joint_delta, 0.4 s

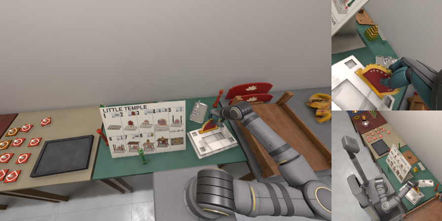R joints 109 89 96 128 -88 63 6, 391 -150 108, -9 -1 -100, 96 25 -9, 0, tips 13 33 104, 18 45 105, 4 45 105. Torso joints 511. Base. Camera 15 149 717, 62 -7 -78, -12 -99 0

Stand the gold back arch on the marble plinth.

R541521495541467471499500t502516493i499489496m500494497 T499 B500500500
